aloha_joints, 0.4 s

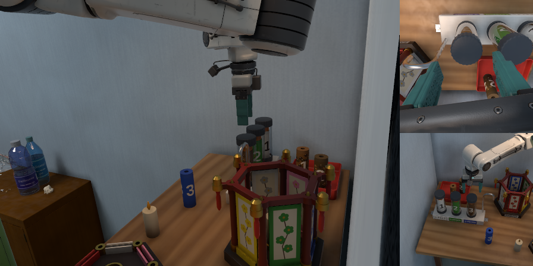R joints -9 76 -99 114 73 -88 125, 575 423 249, 0 0 -100, 1 100 0, 72. Torso joints 593. Base. Camera 701 -395 490, -29 90 -32, 96 28 -9
[-0.164, 1.319, -1.725, 1.984, 1.276, -1.537, 2.185, 0.76, 0.593, 0.000, 0.000, 0.000]

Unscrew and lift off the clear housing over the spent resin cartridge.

[-0.172, 1.261, -1.807, 1.923, 1.195, -1.469, 2.164, 0.76, 0.594, 0.000, 0.000, 0.000]
